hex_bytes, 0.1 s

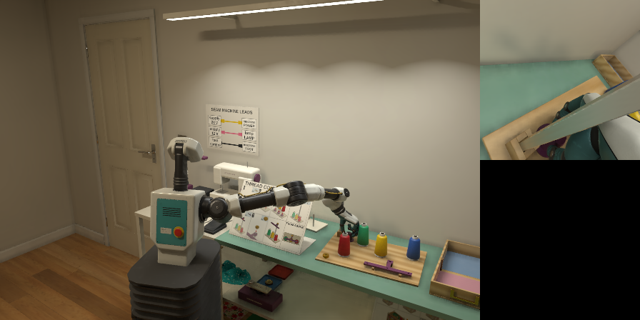R 540 868 1766, 0 100 0, 100 0 -7, 25, tips 15 26 124, 24 66 126, 6 65 125, -10 40 59, -21 40 54. Base. Camera 912, 0 26 97, 100 2 0

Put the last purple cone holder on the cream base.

7F57F97E9800800800E3F7FF81B7F38007F48008037DF7FC8008008007FC80A7F1800800800
